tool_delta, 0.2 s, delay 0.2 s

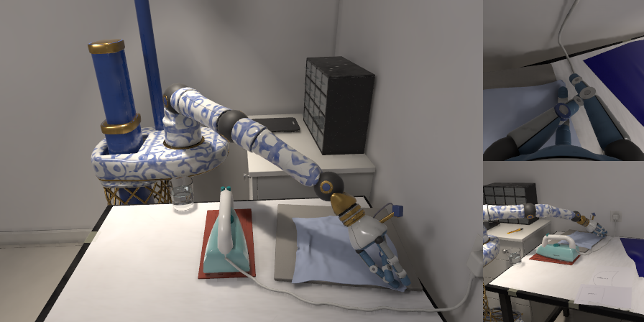R 339 574 549, 55 60 -59, -73 -1 -69, 32, tips 0 34 130, 13 13 156, -18 9 155. Camera 618, -2 45 90, 100 4 0

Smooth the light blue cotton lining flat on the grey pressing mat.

R515500475500500500499t500500500i500500500m502500501
